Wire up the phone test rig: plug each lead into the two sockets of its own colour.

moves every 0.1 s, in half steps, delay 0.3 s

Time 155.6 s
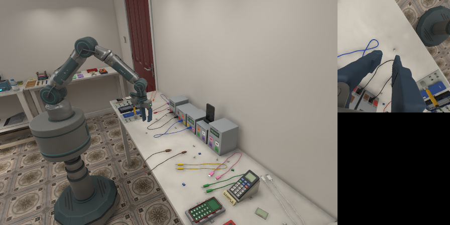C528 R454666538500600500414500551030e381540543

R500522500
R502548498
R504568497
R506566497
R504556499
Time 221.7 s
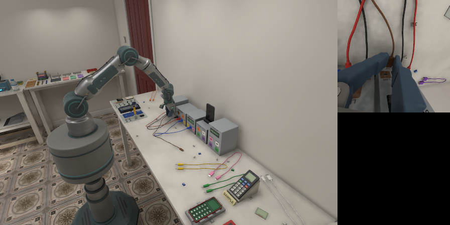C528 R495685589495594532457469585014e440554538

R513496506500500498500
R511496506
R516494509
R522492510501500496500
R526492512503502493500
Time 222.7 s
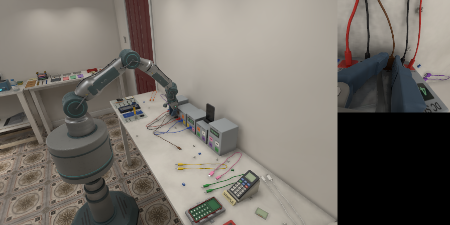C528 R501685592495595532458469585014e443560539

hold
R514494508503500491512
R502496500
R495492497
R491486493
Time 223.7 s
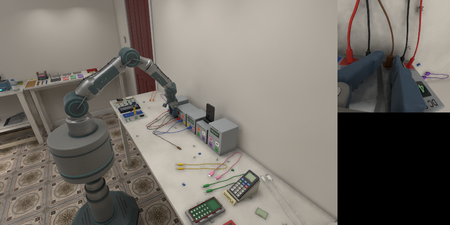C528 R501683591498594533457469585026e441555538

R496474403501530504500
R503490388501536506500
R508496389501538506500
R508502393501540506500
R510502401501542504500
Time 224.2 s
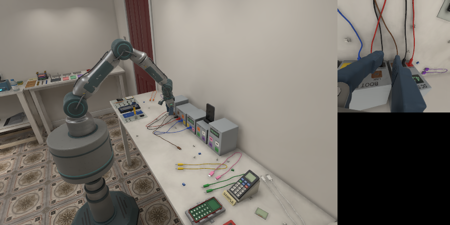C528 R497672576502594534469468590026e435542528

R508504403501542504500
R508504405501540504500
R507504408501540504500
R509504407503540504500
R507502408503540504500
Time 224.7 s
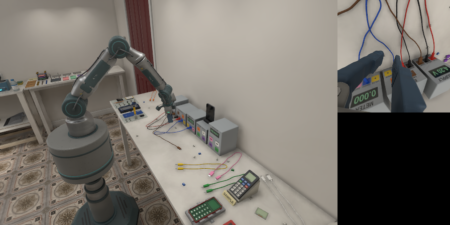C528 R499672552509594534500466594026e434538514

R508502405503540504500
R508504403503542504500
R509504399502542502500
R510506395502540502500
R510510395502538502500
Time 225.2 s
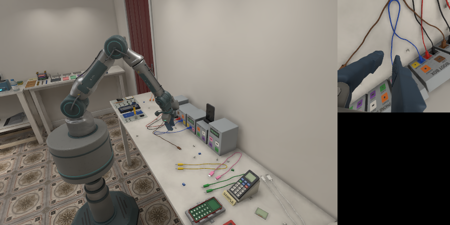C528 R501674526518593532536464586026e435536502

R512520403502532502500
R513530419502526500500
R511538447500518500500
R510538474500512500500
R505524493
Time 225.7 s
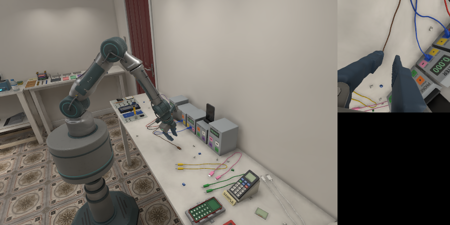C528 R505677500526593528563462568026e436537489

hold
R498498500
hold
hold
R509514505500506500487
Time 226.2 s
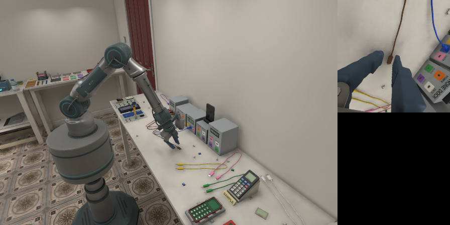C528 R507684493528592526570462561026e440543485

R517530507500510500500
R517536507
R511526504
R502518502
R502514502
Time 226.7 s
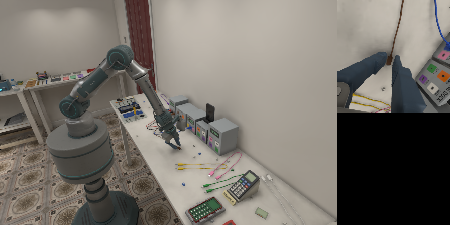C528 R509687493529592525572462559019e443545485

R500514502
R500516502
R500516502
hold
hold
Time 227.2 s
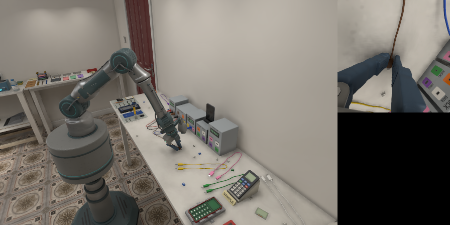C528 R511692494529592525572462558012e446549485

R500514502502500500496
hold
hold
hold
hold
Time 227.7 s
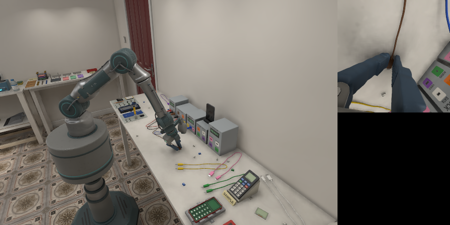C528 R511693494529593524572463558012e446550486

hold
R500512502
R500502502
R500488502500500500500
R500472502
R496458503
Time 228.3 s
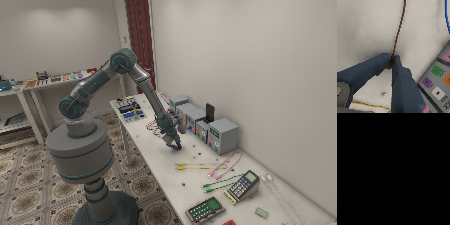C528 R511693494530592524572462558010e446550485

R494466501
hold
hold
hold
hold
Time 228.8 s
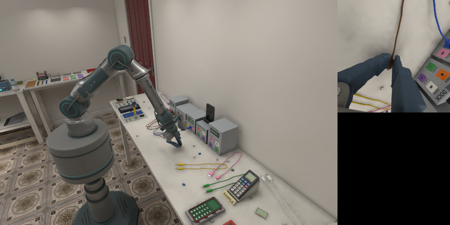C528 R511687494530592524572462558010e443546486

R490470510
R481440519500498500500
R471412531500488500500
R466402540500472500500
R464394549502454500500
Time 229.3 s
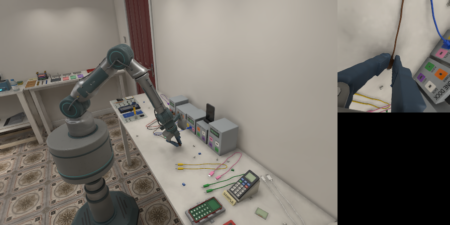C528 R511684495530592524572462558010e442545486

R465392557502438500500
R464396563502426500500
R467404569502422500500
R473414578502420500500
R485430588502420502500
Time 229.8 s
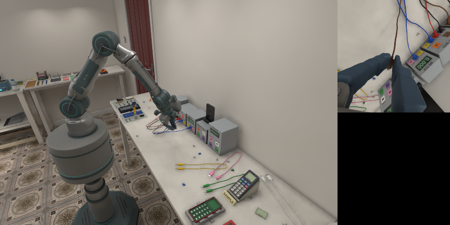C528 R502659506520592533548461579010e427530491

R505462601502422502500
R524496607502426502500
R544526602502432502500
R558542588502444500500
R562546567504466499500
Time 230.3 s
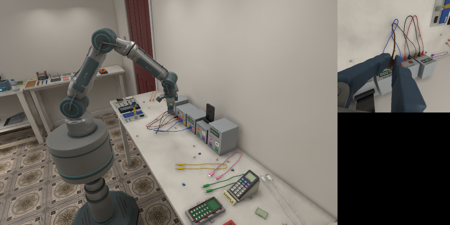C528 R500643527495592539489461591010e424527498

R557542551
R549532536
R537522528
R523512514
hold
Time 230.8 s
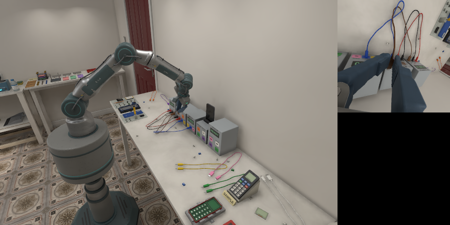C528 R515654545481591536459459582010e443546509

R498498500
hold
hold
R533502517491500495500
R566506529485500492500
